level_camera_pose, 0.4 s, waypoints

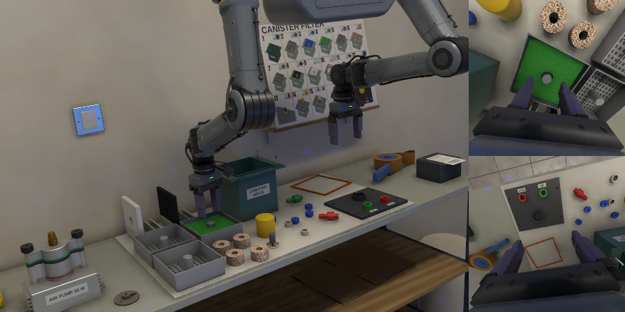R 330 413 1569, 0 100 0, -86 0 -52, 94. L -128 554 1389, 0 100 0, -69 0 -73, 50. Base. Camera 651, -3 27 96, 100 9 0
R583603642500600500414500448094 L468639597500600500431500427050 B500500500

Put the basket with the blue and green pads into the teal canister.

L468648597500600500432500427050
